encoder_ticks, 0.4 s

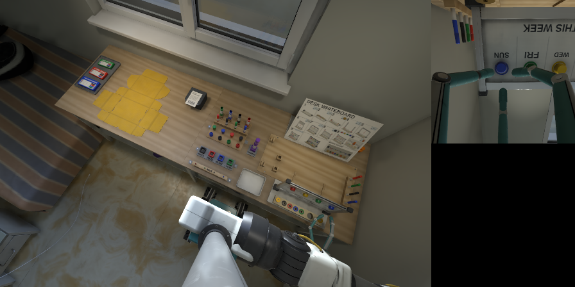R joints 19 85 -119 97 -89 -101 108, 257 -486 165, 100 -2 1, 1 86 50, 36, tips 0 -24 199, 21 12 199, -21 12 199. Torso joints 423. Base. Camera 30 12 1176, 33 16 -93, 42 -91 -1
2269,3014,696,3155,1039,902,3278,36,0,-24,199,21,12,199,-21,12,199,423,0,0,2048

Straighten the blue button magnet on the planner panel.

2288,3022,717,3161,1048,941,3277,36,0,-24,199,21,12,199,-21,12,199,422,0,0,2048
